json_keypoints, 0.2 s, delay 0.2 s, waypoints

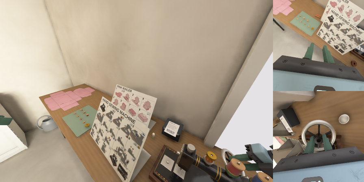R 405 -444 926, 33 43 -84, -55 -63 -55, 27. L 374 412 1198, 67 -16 -73, -23 -97 0, 30. Base. Camera 178 1 1398, 89 2 -45, 2 -100 0
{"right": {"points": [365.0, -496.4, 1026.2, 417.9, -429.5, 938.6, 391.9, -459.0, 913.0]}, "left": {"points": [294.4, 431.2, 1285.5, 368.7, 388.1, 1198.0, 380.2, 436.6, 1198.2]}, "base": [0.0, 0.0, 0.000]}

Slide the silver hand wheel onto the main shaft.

{"right": {"points": [330.5, -518.3, 1038.0, 386.6, -444.5, 959.4, 370.1, -468.8, 934.3]}, "left": {"points": [295.2, 432.5, 1285.1, 368.8, 388.7, 1197.5, 380.6, 437.2, 1197.4]}, "base": [-0.1, 0.2, -0.001]}
